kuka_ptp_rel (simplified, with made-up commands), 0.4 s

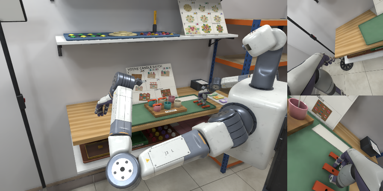R joints 66 84 -85 93 -122 42 -131, 525 -557 20, 1 1 -100, 92 -39 0, 12, tips 15 28 124, 15 65 126, 7 43 74, -9 40 66, -21 39 59. L joints 56 57 -28 115 59 -97 36, 539 317 236, 0 0 -100, -100 0 0, 96, tips 15 12 123, 21 -106 124, 4 -106 125, -12 -107 122, -28 -104 102. Torso joints 700. Base. Camera -95 791 675, 63 -68 -39, -73 -68 2

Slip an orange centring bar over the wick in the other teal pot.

R: PTP_REL {A1 0.07, A2 -0.09, A3 0.03, A4 0.30, A5 -0.60, A6 0.79, A7 0.22}
R: GRIP(2.8)
R: SET_thumb({thumb_x 0.2, thumb_y 5.0, thumb_z 0.0})
R: SET_index({index_x 1.1, index_y -6.7, index_z 0.2})
